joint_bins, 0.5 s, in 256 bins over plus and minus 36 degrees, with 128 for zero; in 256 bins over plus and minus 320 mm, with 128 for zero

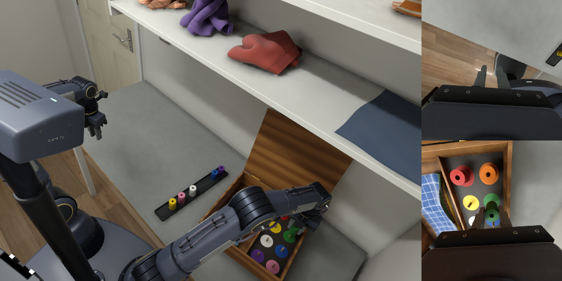R joints 22 36 -18 66 -6 67 -26, 489 -523 908, 1 0 -100, -13 -99 0, 29. L joints -10 -1 -15 104 -21 76 0, 361 317 1042, 0 0 -100, 0 -100 0, 23. Torso joints 473. Base. Camera -142 -393 1835, 65 28 -70, 48 -87 10

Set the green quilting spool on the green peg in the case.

129 129 128 129 128 126 128 57 128 128 128 128 128 128 128 53 128 128 128 128
